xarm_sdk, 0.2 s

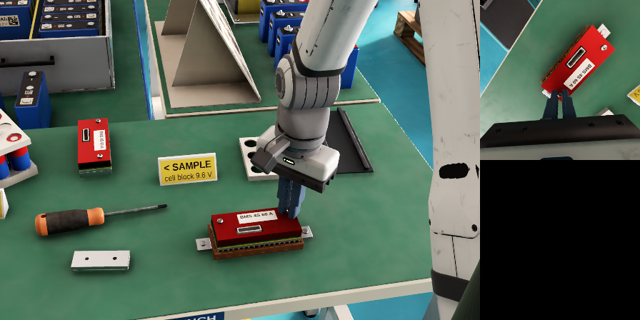R 500 83 53, 1 0 -100, 57 82 0, 7. Camera -110 209 630, 78 -6 -62, -4 -100 5
arm.set_servo_cartesian([499.6, 83.3, 52.6, 179.7, 0.2, 145.2])
arm.set_gripper_position(56)

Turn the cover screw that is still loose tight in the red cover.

arm.set_servo_cartesian([499.7, 83.3, 52.4, 179.8, 0.2, 114.2])
arm.set_gripper_position(0)
